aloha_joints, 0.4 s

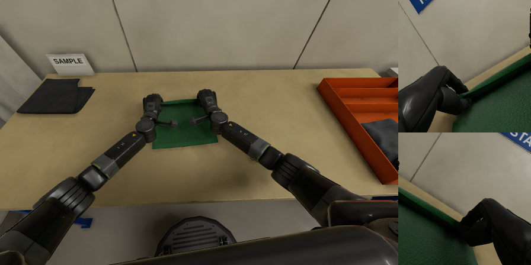R joints 39 18 -51 69 -48 -28 94, 681 -100 34, 71 14 -69, 69 3 72, 4, tips 14 35 125, 19 56 127, 4 52 128, -13 48 122, -28 48 110. L joints 41 18 -56 68 -48 -31 97, 680 88 34, 71 -13 -69, -69 3 -72, 4, tips 14 -35 125, 18 -54 126, 4 -54 127, -13 -48 122, -28 -49 109. Torso joints 304. Base. Head -8 52. Camera 83 -11 586, 58 -9 -81, -14 -99 0
[0.715, 0.314, -0.974, 1.193, -0.836, -0.539, 1.697, 0.04, 0.014, -0.035, 0.125, 0.018, -0.054, 0.126, 0.004, -0.054, 0.127, -0.013, -0.048, 0.122, -0.028, -0.049, 0.109, 0.675, 0.312, -0.884, 1.203, -0.832, -0.481, 1.634, 0.05, 0.014, 0.035, 0.125, 0.019, 0.056, 0.127, 0.004, 0.052, 0.128, -0.013, 0.048, 0.122, -0.028, 0.048, 0.110, 0.304, 0.000, 0.000, 0.000, -0.140, 0.909]

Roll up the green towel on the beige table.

[0.652, 0.286, -0.928, 1.151, -1.219, -0.533, 1.976, 0.00, 0.017, -0.058, 0.116, 0.019, -0.037, 0.120, 0.005, -0.044, 0.122, -0.012, -0.047, 0.122, -0.028, -0.049, 0.109, 0.597, 0.271, -0.805, 1.163, -1.271, -0.452, 1.937, 0.00, 0.017, 0.061, 0.116, 0.019, 0.039, 0.120, 0.005, 0.041, 0.122, -0.013, 0.047, 0.122, -0.028, 0.048, 0.110, 0.304, 0.000, 0.000, 0.000, -0.140, 0.909]
